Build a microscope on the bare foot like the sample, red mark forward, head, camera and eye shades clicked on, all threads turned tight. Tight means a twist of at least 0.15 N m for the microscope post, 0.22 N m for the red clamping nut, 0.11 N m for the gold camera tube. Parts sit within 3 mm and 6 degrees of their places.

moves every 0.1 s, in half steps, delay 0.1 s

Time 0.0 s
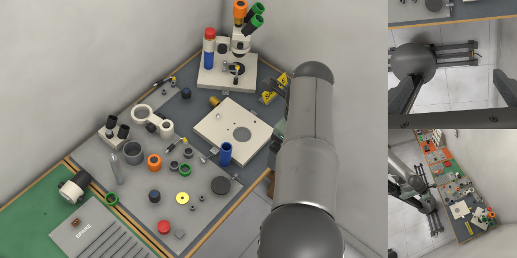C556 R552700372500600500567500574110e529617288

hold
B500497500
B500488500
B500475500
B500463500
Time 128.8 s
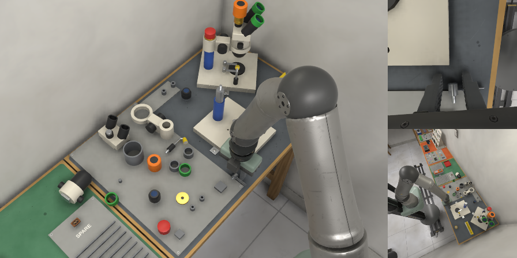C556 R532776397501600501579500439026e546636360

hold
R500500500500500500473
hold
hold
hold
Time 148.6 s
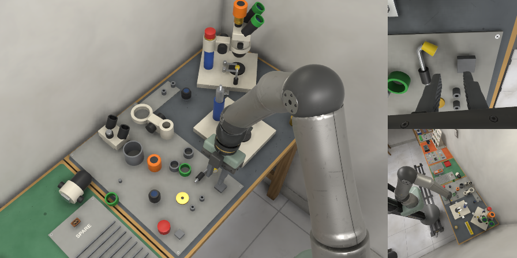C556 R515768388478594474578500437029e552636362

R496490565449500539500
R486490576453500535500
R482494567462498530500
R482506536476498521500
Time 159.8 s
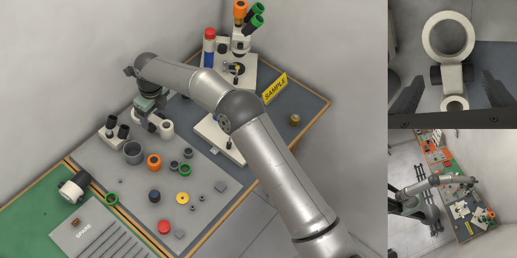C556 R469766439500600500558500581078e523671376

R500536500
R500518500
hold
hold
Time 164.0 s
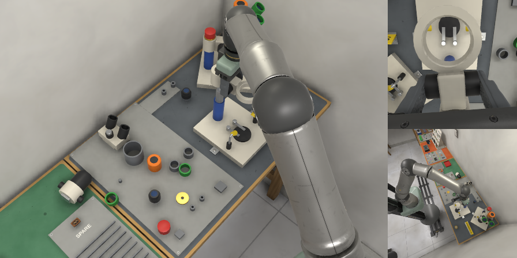C556 R526724439499600500437499422064e535635354

hold
R500500500500500500500
hold
R500498500
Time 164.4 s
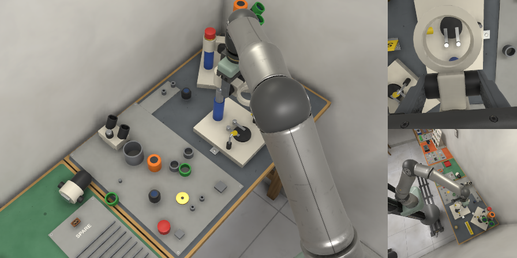C556 R527727440499600501433500426064e534636354

R501504498
R501516498
R500524500
R501524498500502500500
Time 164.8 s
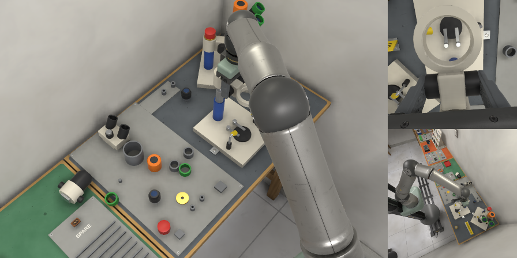C556 R527729439499600501433500426064e534637355

R501518498
hold
hold
hold
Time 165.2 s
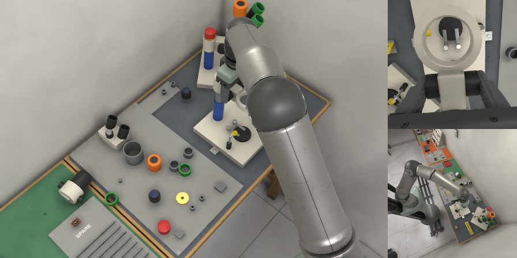C556 R527733439499600501433500426064e533638356

R498500499
R498504499
R500508500
R500508500
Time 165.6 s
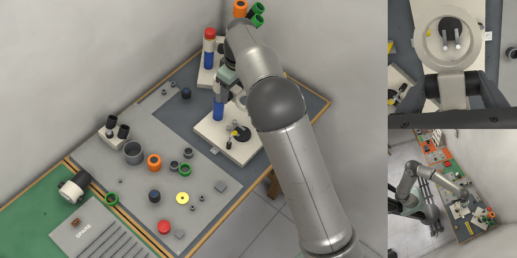C556 R527734439499600501433500426064e533638356

R500508500
R500508500
R500506500
R500502500
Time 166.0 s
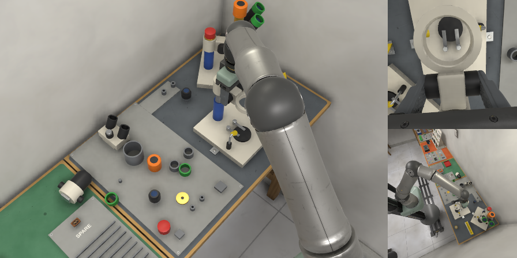C556 R527736439499600501433500426064e533639357

hold
hold
R500516500
R500534500
R500540500
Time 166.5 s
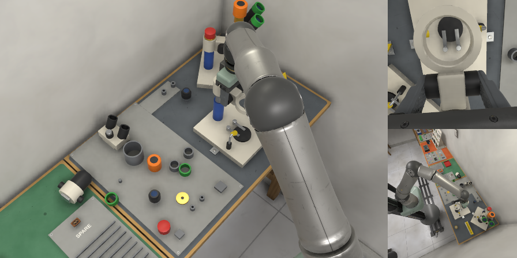C556 R527737439499600501433500426064e532640357

R500532500
R500516500
hold
R500498500
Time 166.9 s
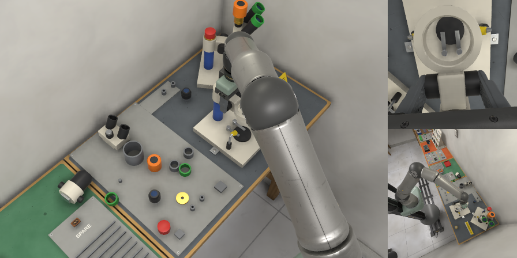C556 R527745439499600501433500426064e531642359

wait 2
R500502500
R500508500
R500510500
R500508500
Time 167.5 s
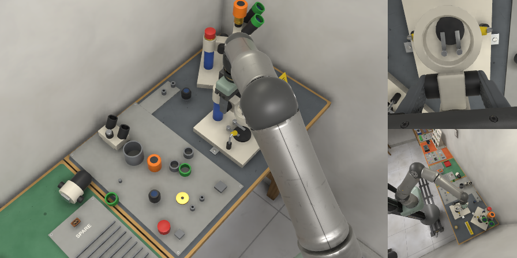C556 R527746439499600501433500426064e531643360

R500504500
hold
hold
R500500500500498500500
hold
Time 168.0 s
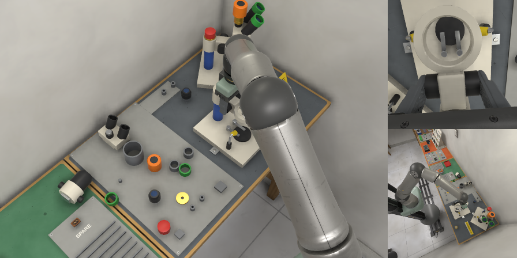C556 R527746439499600501433500426064e531643360

R500498500
hold
hold
R500500500500498500514
hold
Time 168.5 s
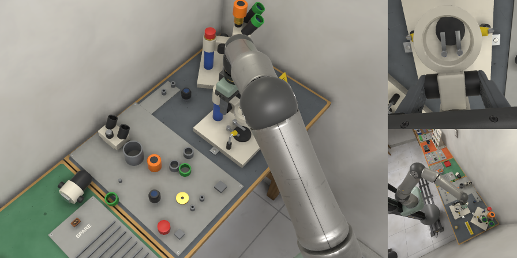C556 R527746439499600501433500425064e531643360

hold
hold
R500488500
R500464500
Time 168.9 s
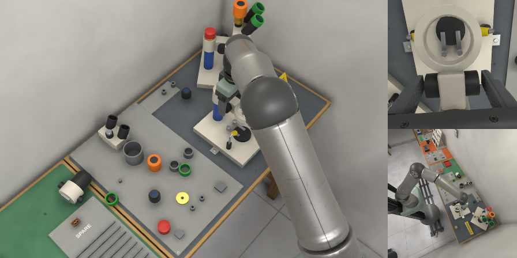C556 R527746439499600501434500425078e531643360

R496434494500496500500
R492412485498488499500
R481422466498470499500
R467462445500450500500
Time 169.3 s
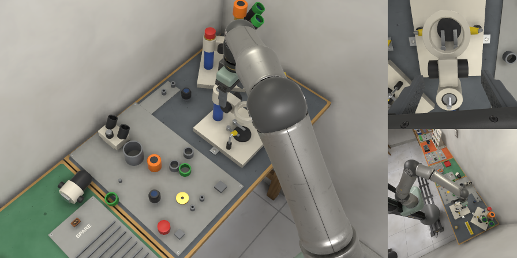C556 R526731437499600501439500421078e533637355

R459494430501438498500
R457506426501436498500
R459510430500436500500
R460514433498434499500
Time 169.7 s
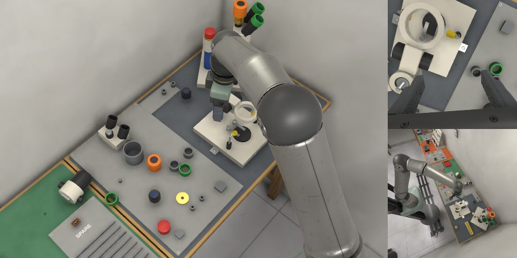C556 R517729422500600501481501402078e536629344

R460520433498434499500
R460526433500436500500
R463532436500436500500
R462536438498436499500
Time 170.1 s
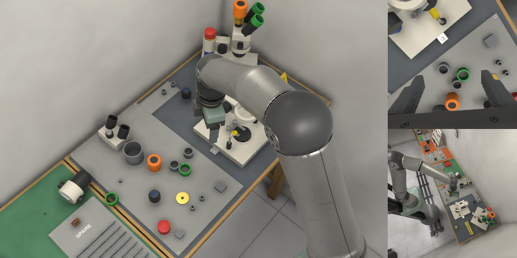C556 R508734407499600501531501405078e537625338

R464540439498436499500
R465544440500434500500
R465548440500434500500
R465550442500436500500
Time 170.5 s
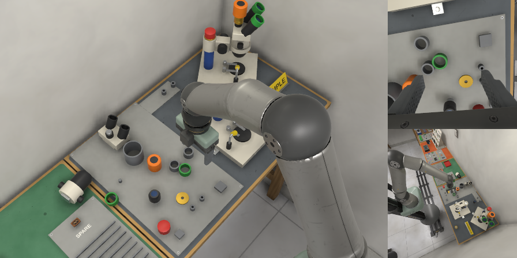C556 R500744394500600501573500432078e536625336

R467548445500438500500
R470544449498442499500
R478542460498456499500
R485540477499476502500
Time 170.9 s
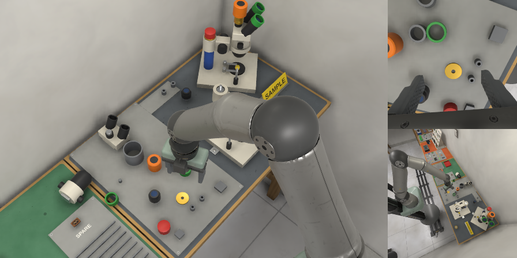C556 R493754382500600500596500471078e533627337

R494532490499490502500
R499514497500496500500
hold
hold
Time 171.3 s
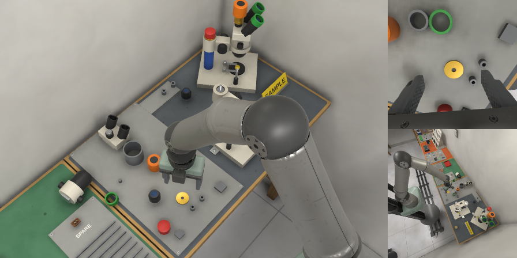C556 R492759380500600500598500479078e530630339

hold
R500520491500502500474
R498542481
R497558483
R498564490
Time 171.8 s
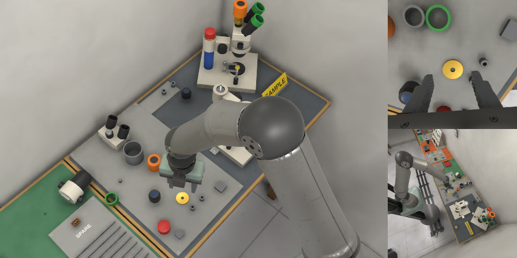C556 R491764378500600500598500478052e528631340

R500554496
R501534498
R502516501
hold
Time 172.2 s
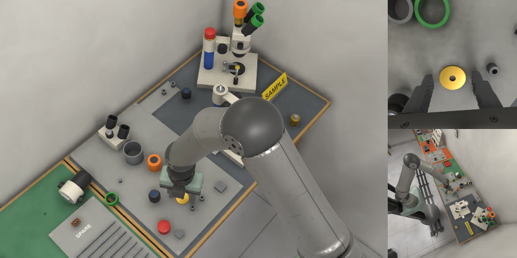C556 R491775377500600500598500478052e522637344

hold
hold
R500500500500500500460
R500500500500500500460
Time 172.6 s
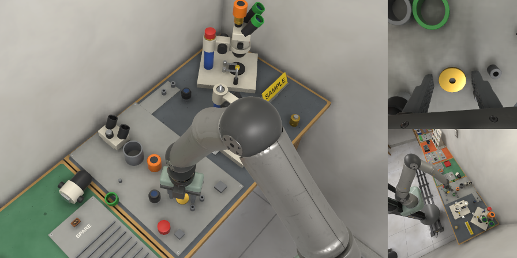C556 R491775377500600500598500478052e522638345

R500500500500500500460
R500500500500500500490
R500488500500500500490
R501470503500500500490
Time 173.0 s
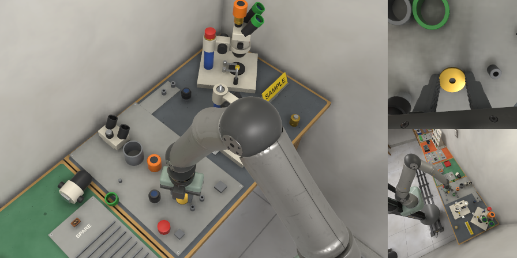C556 R491775377500600500598500478034e522638345

R506454514500494500500e533474492
R513446536500488500500
R522440558500482500500
R526432576500476500500
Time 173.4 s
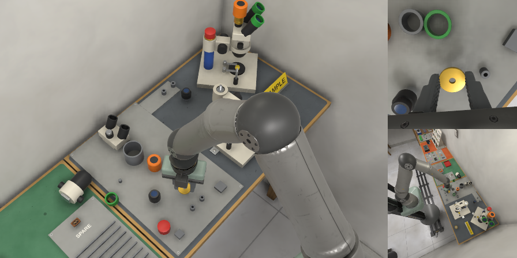C556 R493765382500600500599500484034e528633343

R532428588500474500500
R534428591500474500500
R534430591500472500500
R535434594500472500500
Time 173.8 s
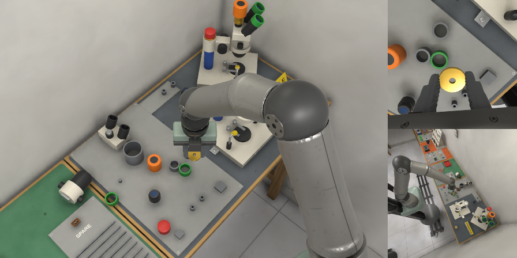C556 R501749401500600500600500504034e539629347

R536440597500472500500
R537446600500472500500
R538450602500472500500
R539452605500472500500
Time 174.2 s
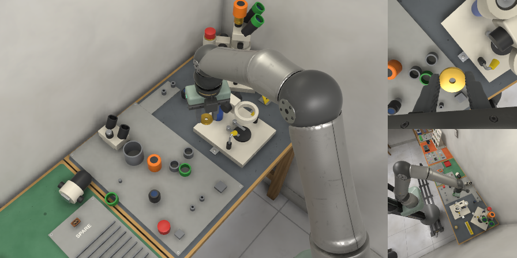C556 R509736423500600500597500525034e546631353

R536458601500474500500
R534466591503476499500
R526482569503482499500
R514506539500490500500
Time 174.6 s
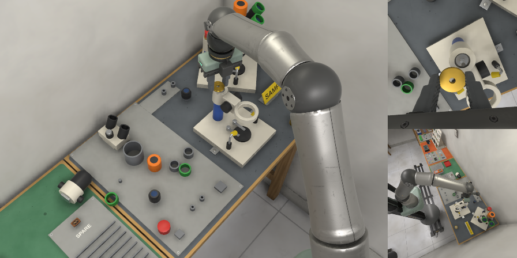C556 R517727444500600500590500543034e549638364

R505518516500496500500
R502510505
hold
hold
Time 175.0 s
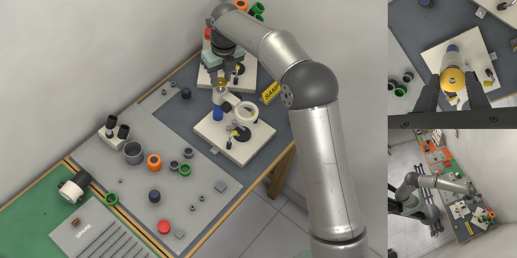C556 R518729447500600500589500546034e550641368

R500504500498500499500
R500508500496500498500
R500510500496500498500
R500508500496500498500
R500510500
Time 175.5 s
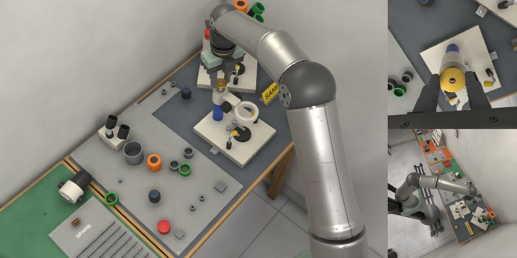C556 R518731447501600498589500546034e549643369

R500512500
R501510498
R501514498
R501518498
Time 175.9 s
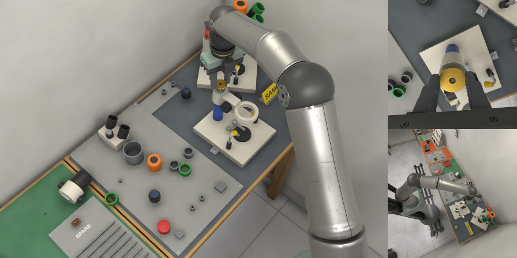C556 R518732447501600497589500546034e549643370

R499500502500500500500
R500500500
hold
hold
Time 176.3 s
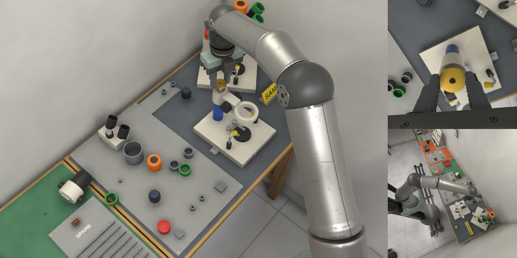C556 R518732447501600497589500546034e549643370

hold
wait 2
R501502498498500499500
R503506499
R503512499
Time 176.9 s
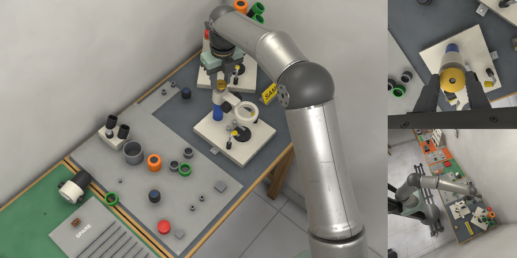C556 R518732447502600497589500546034e549643370

R500512500
R500510500
R500510500
R500510500
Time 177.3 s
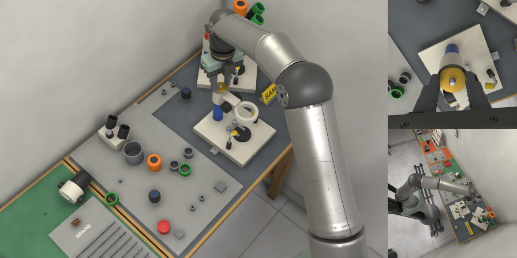C556 R518735447502600497589500546034e549644370

R500510500
R500510500
R500512500
R500514500
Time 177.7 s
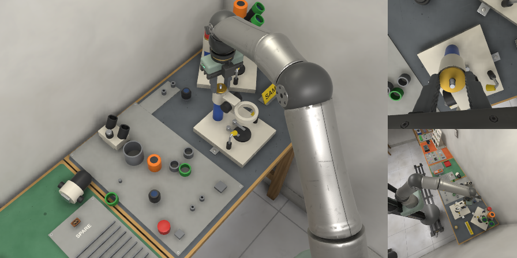C556 R518736447501600497589500546034e549645371

hold
hold
R499500502500500500500
hold
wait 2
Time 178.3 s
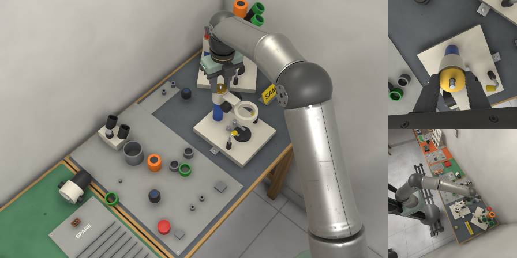C556 R518736447501600497589500546034e549645371

R500500500
hold
hold
hold
R500502500500500500518
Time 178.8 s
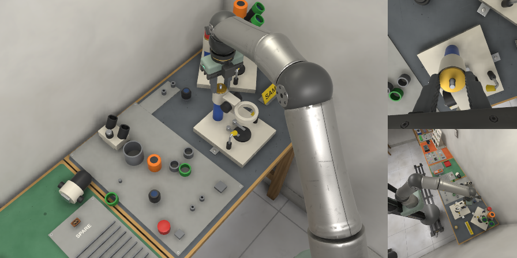C556 R518736447501600497589500546034e549644370

hold
hold
hold
R500498500
R500486500
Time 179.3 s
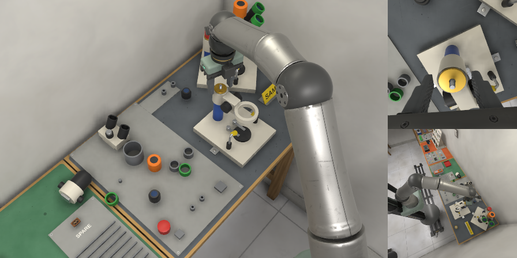C556 R518737447501600497589500546052e549645370

R498468499498498499500
R494468468498492499500
R489480425500484500500
R485492392502476501500
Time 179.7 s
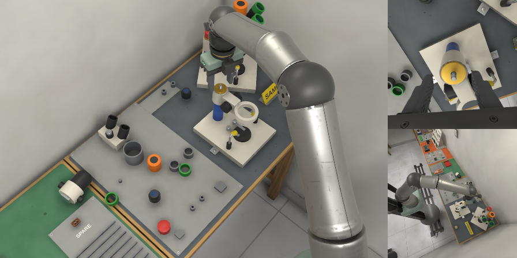C556 R518732445502600497587500548052e549642368

R485506380502472501500
R485514376500472500500
R483514375499472502500
R478516375499470502500
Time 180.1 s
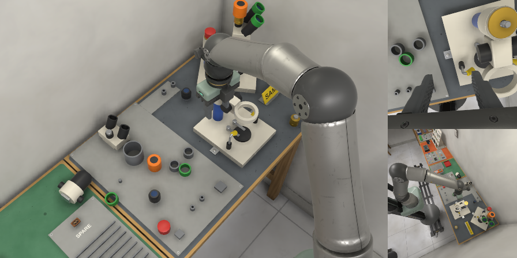C556 R514732419502600498576500565052e551628352

R476518376500470500500
R465522379500470500500
R452528386499470502500
R439536395499470502500
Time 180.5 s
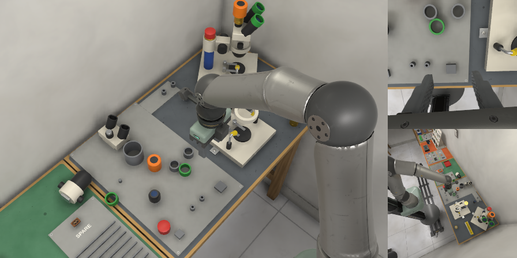C556 R508736392501600499560500580052e552621338

R428540403500470500500
R420544410500470500500
R417548415499472502500
R418546423499474502500
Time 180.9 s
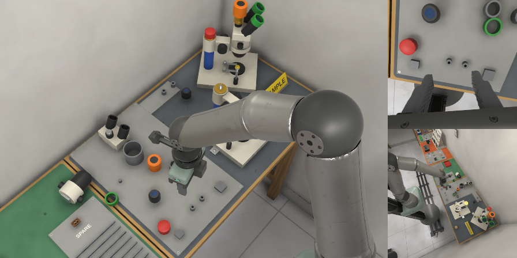C556 R493745370501600500540500592052e545622335

R424542432500476500500
R446538452499482502500
R472538475499490502500
R491526491
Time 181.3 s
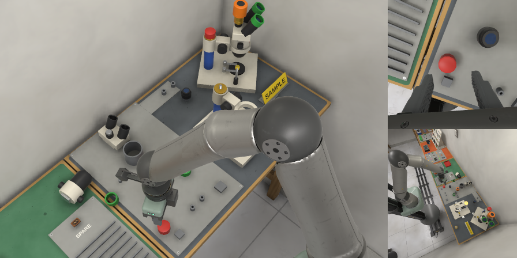C556 R477755356500600500523500597052e533627336

hold
hold
hold
R507520499502500501497
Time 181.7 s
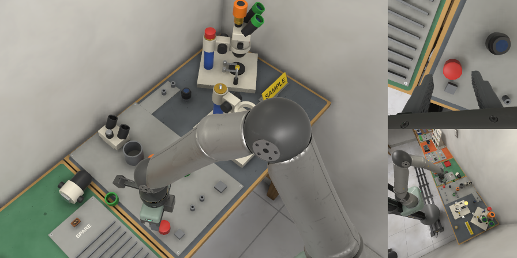C556 R476758355500600500521500598052e530629337

R515542497502500501497
R513560496
R508564497
R504552500
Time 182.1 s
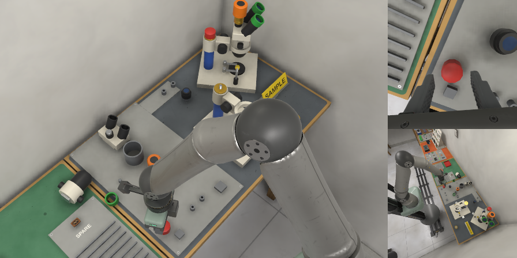C556 R478766354500600500521500598049e526632339

R502534501
R500516500
hold
hold
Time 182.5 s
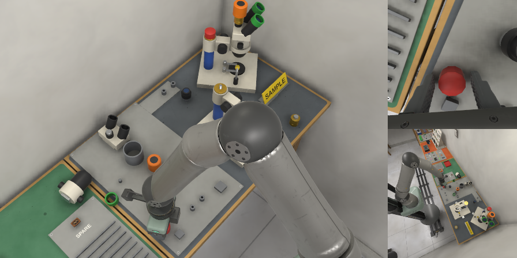C556 R479774354500600500521500598049e521636341

R500500500500500500460
R500500500500500500460
R500500500500500500460
R500500500500500500490
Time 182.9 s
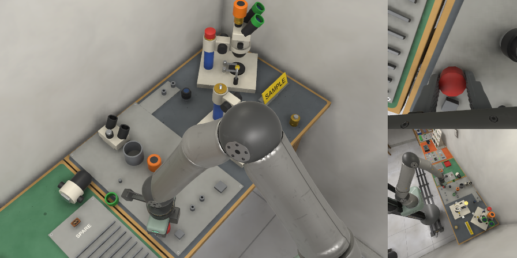C556 R479774354500600500521500598034e521636341

R500496500500500500490
R501478503500502500490
R505460512
R515452537500508500500
R526454563500514500500
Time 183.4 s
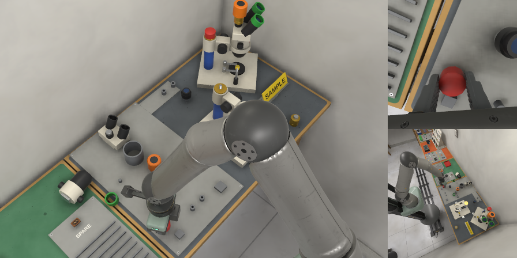C556 R479770355500600501522500597034e524634340

R536454588498518499500
R544450603500522500500
R546450609500524500500e556490526
R546450608500524500500
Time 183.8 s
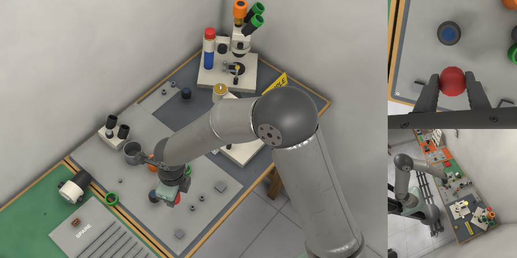C556 R487759373500600500535500594034e536630344

R545450610500524500500
R545448610501524498500
R546450609501522498500
R547450611500522500500
